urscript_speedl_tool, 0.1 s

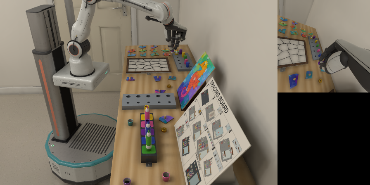R 200 557 1459, 6 100 5, 61 -7 79, 5, tips 21 51 176, 34 78 178, 8 77 178, -14 61 80, -31 60 72. Base. Camera 766, -1 52 86, 100 2 0

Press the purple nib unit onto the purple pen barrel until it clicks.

speedl(in_tool([-0.131, -0.252, -0.018, -0.02, -0.08, 0.66]), a=5)
rq_move(255)
set_thumb([0.000, 0.000, 0.000])
set_index([0.000, 0.000, 0.000])
set_middle([0.000, 0.000, 0.000])
set_ring([0.000, 0.000, 0.000])
set_little([0.000, 0.000, 0.000])
set_base([0.000, 0.000, 0.00])
